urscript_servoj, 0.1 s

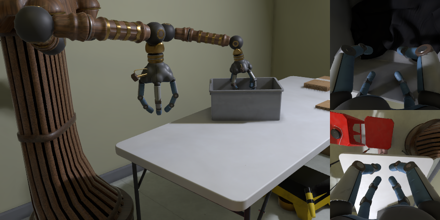R joints 74 102 -94 123 97 -80 -51, 549 -379 1017, 0 0 -100, -15 99 0, 40, tips 0 -30 179, 30 0 179, 0 30 179, -30 0 179. L joints 31 84 -98 39 91 -69 54, 949 420 872, 19 0 -98, -69 -72 -13, 100, tips 0 60 179, 60 0 179, -1 -60 179, -60 0 179. Torso joints 300. Camera 749 -1613 1424, -13 94 -32, 99 12 -5
servoj([1.2977, 1.7779, -1.6409, 2.1518, 1.6986, -1.3983, -0.8827]) # right
rq_move(203) # right
set_thumb([0.000, -0.030, 0.179]) # right
set_index([0.030, 0.000, 0.179]) # right
set_middle([0.000, 0.030, 0.179]) # right
set_ring([-0.030, 0.000, 0.179]) # right
servoj([0.5417, 1.4643, -1.7191, 0.6762, 1.5871, -1.2024, 0.9451]) # left
rq_move(124) # left
set_thumb([0.000, 0.060, 0.179]) # left
set_index([0.060, 0.000, 0.179]) # left
set_middle([-0.001, -0.060, 0.179]) # left
set_ring([-0.060, 0.000, 0.179]) # left
set_torso([0.300])

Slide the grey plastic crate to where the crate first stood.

servoj([1.2960, 1.7781, -1.6400, 2.1510, 1.6993, -1.3987, -0.8820]) # right
rq_move(202) # right
set_middle([-0.001, 0.029, 0.179]) # right
servoj([0.5424, 1.4636, -1.7172, 0.6747, 1.5883, -1.2029, 0.9433]) # left
rq_move(122) # left
set_middle([-0.001, -0.062, 0.180]) # left
set_ring([-0.060, 0.000, 0.178]) # left
